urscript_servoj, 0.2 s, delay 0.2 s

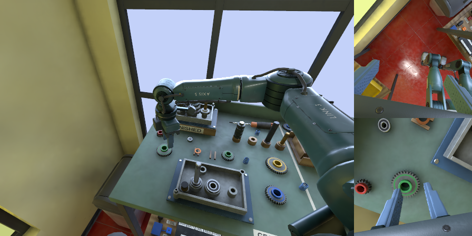R joints 91 32 -99 90 -90 82 -36, 496 -134 74, 0 0 -100, -100 -7 0, 37. L joints 144 82 -117 120 111 -110 40, 320 368 270, -1 0 -100, 0 -100 0, 110. Torso joints 371. Base. Head -20 38. Camera 111 -30 492, 74 -27 -61, -34 -94 0
servoj([1.5828, 0.5564, -1.7232, 1.5775, -1.5631, 1.4278, -0.6227]) # right
rq_move(169) # right
servoj([2.5186, 1.4261, -2.0394, 2.0915, 1.9303, -1.9170, 0.6978]) # left
rq_move(0) # left
set_torso([0.371])
set_base([0.000, 0.000, 0.0000])
set_head([-0.3500, 0.6586])

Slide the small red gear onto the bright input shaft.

servoj([1.5322, 0.3056, -1.6916, 0.9934, -1.5315, 1.4351, -1.0461]) # right
servoj([2.5186, 1.4269, -2.0396, 2.0914, 1.9304, -1.9170, 0.6972]) # left
set_base([0.000, 0.000, -0.0002])
